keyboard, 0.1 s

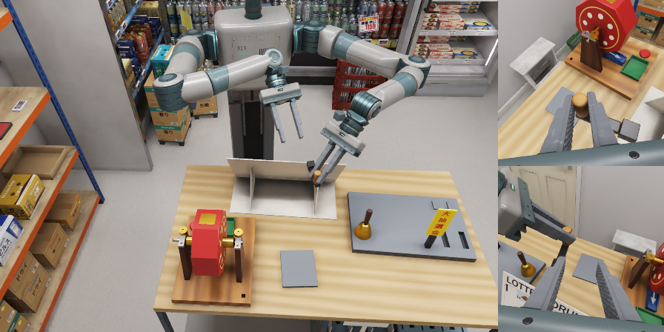R 114 818 916, 24 60 -77, -97 6 -25, 48. L 187 883 799, -54 73 -42, -63 -1 78, 20. Base. Camera 1216, -2 72 69, 100 3 0

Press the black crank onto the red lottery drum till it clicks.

R> d6 f5 s1 e1 L> a6 r6 s1 x20
